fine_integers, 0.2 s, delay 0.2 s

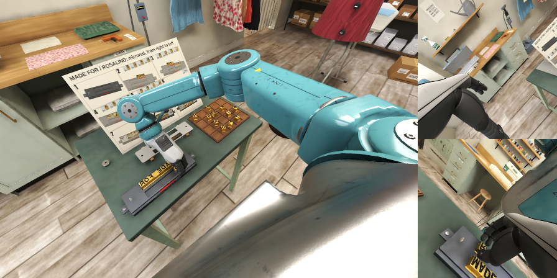R 388 -119 47, -3 2 -100, -99 -16 2, 18, tips 14 30 124, 24 63 125, 6 63 126. L 504 353 419, 0 0 -100, -100 0 0, 96, tips 15 12 123, 21 -106 124, 4 -106 125. Base. Head -38 52. Camera 120 -46 519, 49 -38 -79, -61 -79 0
38754,-11853,4715,23830,-20382,-488,1775,1420,3030,12408,2411,6341,12528,598,6269,12622,50379,35261,41947,22216,-22204,-1,9600,1523,1199,12310,2117,-10566,12424,412,-10620,12530,0,0,0,-6602,9061

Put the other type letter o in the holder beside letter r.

39631,-16680,6744,22574,-21822,-451,2588,1418,2594,12409,2411,6628,12526,599,6810,12521,50355,35274,41980,22217,-22207,2,9600,1523,1199,12310,2117,-10566,12424,412,-10620,12530,-3,0,0,-6581,9054
